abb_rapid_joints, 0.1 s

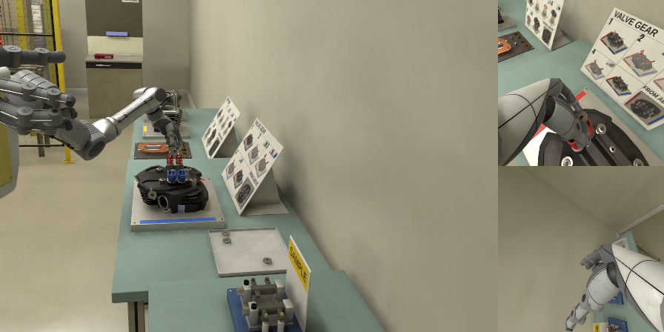R joints 75 70 -19 135 -120 90 -12, 528 -141 673, 67 74 -5, 66 -63 -40, 104, tips 9 -10 133, 25 112 135, 7 113 135, -11 113 131. L joints -23 49 80 68 50 -86 41, 61 922 195, 58 -27 -77, 12 -90 41, 11, tips 16 -31 122, 18 -70 124, 7 -47 74, -11 -45 67. Torso joints 830. Base. Camera 989 -608 790, -36 87 -35, 92 40 5
T_ROB_R: MoveAbsJ [74.8,70.1,-18.6,134.7,-119.6,90.2,-11.9], vmax, fine, tool0;
T_ROB_R: g_MoveTo 103.7;
T_ROB_R: Set_thumb [8.8,-10.0,133.1];
T_ROB_R: Set_index [24.9,112.2,134.9];
T_ROB_R: Set_middle [6.5,112.7,135.3];
T_ROB_R: Set_ring [-11.4,113.1,131.3];
T_ROB_L: MoveAbsJ [-23.1,48.5,80.1,68.2,49.9,-86.5,40.6], vmax, fine, tool0;
T_ROB_L: g_MoveTo 11.4;
T_ROB_L: Set_thumb [16.4,-30.9,122.2];
T_ROB_L: Set_index [17.9,-69.9,123.6];
T_ROB_L: Set_middle [7.2,-47.1,74.3];
T_ROB_L: Set_ring [-10.8,-44.6,66.7];
Set_torso [830.3];
Set_base [0.0,0.0,0.0];

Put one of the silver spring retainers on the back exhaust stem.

T_ROB_L: MoveAbsJ [-23.0,48.4,80.3,68.2,50.1,-86.6,40.6], vmax, fine, tool0;
T_ROB_L: g_MoveTo 7.8;
T_ROB_L: Set_thumb [16.4,-33.7,121.5];
T_ROB_L: Set_index [18.2,-67.9,123.0];
T_ROB_L: Set_middle [7.1,-47.1,74.2];
